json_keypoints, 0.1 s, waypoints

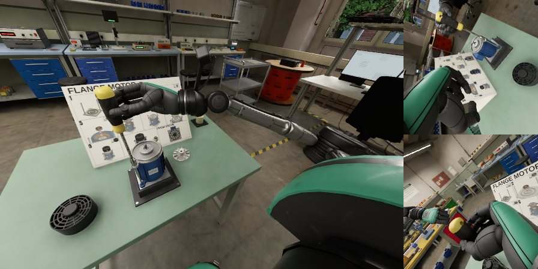R 438 -43 347, -14 98 -14, 99 15 7, 24, tips 17 26 124, 23 66 126, 4 65 125, -12 61 121, -27 61 109. L 519 231 307, 38 -4 -92, 10 100 -1, 7, tips 17 -31 107, 18 -63 108, 7 -43 74, -10 -40 66, -22 -39 60. Base. Head -33 32. Camera 135 -49 492, 62 -47 -63, -55 -83 8
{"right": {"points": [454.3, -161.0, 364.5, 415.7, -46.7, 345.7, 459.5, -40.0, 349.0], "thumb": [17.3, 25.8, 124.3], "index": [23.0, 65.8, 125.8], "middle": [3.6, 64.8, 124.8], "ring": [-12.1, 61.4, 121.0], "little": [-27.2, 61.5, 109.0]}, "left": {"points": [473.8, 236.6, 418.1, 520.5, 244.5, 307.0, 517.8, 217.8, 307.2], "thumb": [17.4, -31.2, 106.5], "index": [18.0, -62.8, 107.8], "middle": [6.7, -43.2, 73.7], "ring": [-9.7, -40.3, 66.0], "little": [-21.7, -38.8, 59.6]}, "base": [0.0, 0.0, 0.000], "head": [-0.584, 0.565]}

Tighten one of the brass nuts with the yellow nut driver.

{"right": {"points": [447.5, -161.4, 359.8, 422.9, -44.6, 340.9, 452.6, -41.8, 342.9], "thumb": [18.2, 65.8, 106.3], "index": [20.1, 41.8, 116.8], "middle": [4.2, 51.8, 118.8], "ring": [-12.1, 57.1, 119.0], "little": [-27.0, 62.4, 109.1]}, "left": {"points": [474.9, 236.3, 416.7, 521.4, 244.3, 305.5, 518.8, 217.7, 305.7], "thumb": [17.3, -30.4, 106.5], "index": [17.6, -62.1, 107.7], "middle": [6.7, -43.3, 73.8], "ring": [-9.7, -40.5, 64.5], "little": [-21.6, -38.8, 59.6]}, "base": [-0.2, 0.5, 0.000], "head": [-0.572, 0.569]}
